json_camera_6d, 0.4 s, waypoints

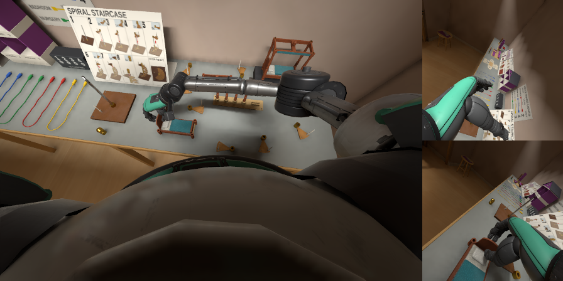R -225 -93 600, -11 38 92, -99 -8 -9, 24, tips 15 27 125, 23 66 126, 6 66 125, -10 40 66, -21 39 59. L -460 -299 30, -12 -65 75, 92 -35 -15, 96, tips 15 12 123, 21 -106 124, 4 -106 125, -13 -107 122, -28 -104 102. Base. Head -8 68. Camera 603, 0 -37 -93
{"right": {"position": [-0.225, -0.093, 0.600], "rotation": [-0.040, 0.921, -0.388, -0.993, -0.080, -0.088], "gripper": 0.024, "thumb": [0.015, 0.027, 0.125], "index": [0.023, 0.066, 0.126], "middle": [0.006, 0.066, 0.125], "ring": [-0.010, 0.040, 0.066], "little": [-0.021, 0.039, 0.059]}, "left": {"position": [-0.460, -0.299, 0.030], "rotation": [-0.360, -0.675, -0.644, 0.925, -0.349, -0.151], "gripper": 0.096, "thumb": [0.015, 0.012, 0.123], "index": [0.021, -0.106, 0.124], "middle": [0.004, -0.106, 0.125], "ring": [-0.013, -0.107, 0.122], "little": [-0.028, -0.104, 0.102]}, "base": [0.000, 0.000, 0.000], "head": [-0.142, 1.185]}

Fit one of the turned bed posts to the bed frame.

{"right": {"position": [-0.224, -0.103, 0.578], "rotation": [-0.040, 0.921, -0.387, -0.993, -0.080, -0.088], "gripper": 0.024, "thumb": [0.016, 0.027, 0.125], "index": [0.023, 0.066, 0.126], "middle": [0.007, 0.066, 0.125], "ring": [-0.010, 0.040, 0.067], "little": [-0.021, 0.039, 0.059]}, "left": {"position": [-0.460, -0.299, 0.030], "rotation": [-0.360, -0.675, -0.644, 0.925, -0.349, -0.151], "gripper": 0.096, "thumb": [0.015, 0.012, 0.123], "index": [0.021, -0.106, 0.124], "middle": [0.004, -0.106, 0.125], "ring": [-0.013, -0.107, 0.122], "little": [-0.028, -0.104, 0.102]}, "base": [0.000, 0.000, 0.000], "head": [-0.142, 1.185]}
